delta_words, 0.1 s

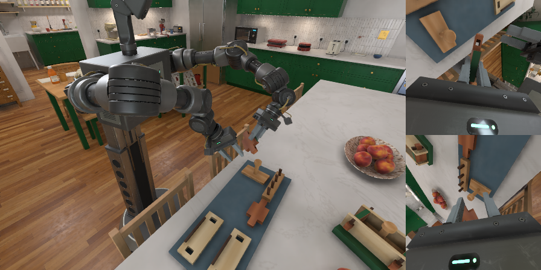R 128 486 574, 62 78 2, -78 61 15, 44. L 221 478 678, -53 79 -31, -79 -60 -15, 15. Base. Camera 667, 0 56 83, 100 -1 0

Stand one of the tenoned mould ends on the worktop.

R right 9 down 25 near 50 tipaway 7 cw 5 tipleft 7 L right 46 down 7 away 40 tipaway 5 ccw 7 tipright 8 close 15 B500500500
